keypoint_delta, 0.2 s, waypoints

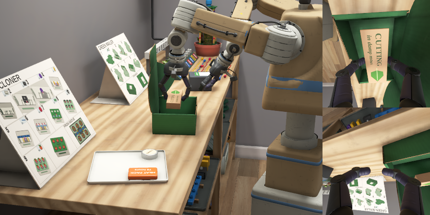R 177 500 1873, -46 84 30, -55 0 -84, 24, tips 0 -20 130, 0 20 130. L 51 488 1723, -4 99 16, -99 -5 11, 48, tips 0 33 146, 0 -32 146. Base. Camera 1409, 0 29 96, 100 0 0

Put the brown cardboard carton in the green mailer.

R500500500498500497503501505t500500500i500500500 L500569500515502498487500501t500494499i500508498 B500500499
